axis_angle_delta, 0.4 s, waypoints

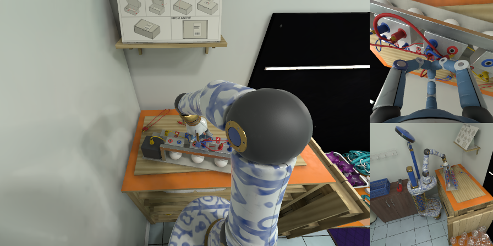R 454 43 1053, 18 -33 -93, 54 82 -19, 0, tips 0 -6 135, 5 4 134, -7 5 135. Base. Head -3 46. Camera 21 147 1597, 70 -4 -72, -5 -100 0

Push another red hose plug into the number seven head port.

position: 0.2 0.0 -0.2; thumb: 0.0 0.7 -0.5; index: -0.6 -0.5 -0.5; middle: 0.8 -0.5 -0.6
base: 0.0 0.0 0.0
head: 0.0 0.1
